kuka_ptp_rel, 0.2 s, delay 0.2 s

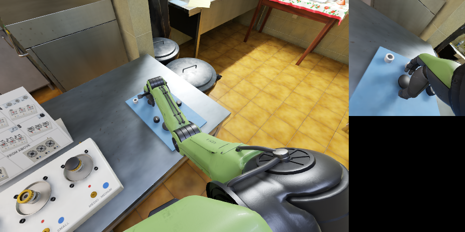R joints 37 0 60 -60 0, 688 -159 28, -1 0 -100, 100 -1 -1, 56, tips 15 11 124, 24 82 125, 6 81 125, -10 40 67. Torso joints 807. Base. Head -26 54. Camera 116 -32 672, 52 -25 -81, -44 -90 0

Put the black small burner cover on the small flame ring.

PTP_REL {A1 -0.08, A2 0.00, A3 0.19, A4 -0.09, A5 0.00}
GRIP(54.8)
SET_thumb({thumb_x -0.1, thumb_y 2.6, thumb_z 0.0})
SET_index({index_x 0.0, index_y -1.8, index_z 0.0})
SET_middle({middle_x -0.2, middle_y -0.8, middle_z -0.1})
